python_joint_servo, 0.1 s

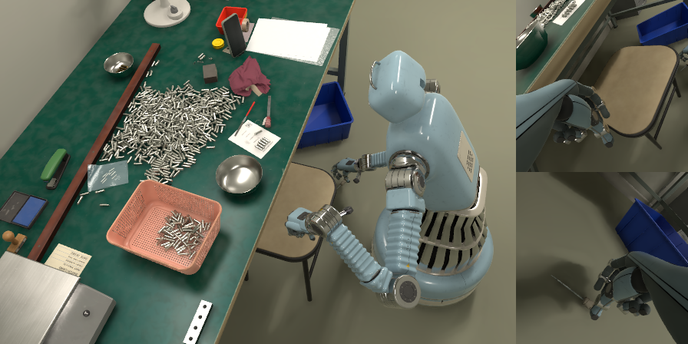R joints 23 5 14 52 -29 -9 44, 445 -286 58, -20 8 -98, 91 -36 -21, 35, tips 16 64 127, 26 115 127, 7 115 127, -9 63 71, -20 61 63. L joints -1 66 64 131 97 -95 -6, 431 360 665, -27 15 -95, -82 47 31, 34, tips 16 -64 127, 26 -115 127, 7 -114 127, -9 -63 72, -20 -61 62. Torso joints 25. Camera 213 1018 1996, 28 -51 -81, -93 -35 -10
right.servo_j([0.398, 0.090, 0.244, 0.902, -0.509, -0.165, 0.769])
right.gripper.move(0.035)
right.move_thumb(0.016, 0.064, 0.127)
right.move_index(0.026, 0.115, 0.127)
right.move_middle(0.007, 0.115, 0.127)
right.move_ring(-0.009, 0.063, 0.071)
right.move_little(-0.020, 0.061, 0.063)
left.servo_j([-0.021, 1.148, 1.125, 2.293, 1.687, -1.653, -0.097])
left.gripper.move(0.034)
left.move_thumb(0.016, -0.064, 0.127)
left.move_index(0.026, -0.115, 0.127)
left.move_middle(0.007, -0.114, 0.127)
left.move_ring(-0.009, -0.063, 0.072)
left.move_little(-0.020, -0.061, 0.062)
torso.move(0.025)

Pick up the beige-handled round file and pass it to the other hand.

right.servo_j([0.417, 0.065, 0.307, 0.870, -0.562, -0.136, 0.764])
right.move_thumb(0.016, 0.063, 0.127)
right.move_index(0.026, 0.115, 0.128)
left.servo_j([-0.021, 1.149, 1.124, 2.292, 1.687, -1.652, -0.097])
left.gripper.move(0.033)
left.move_thumb(0.016, -0.063, 0.126)
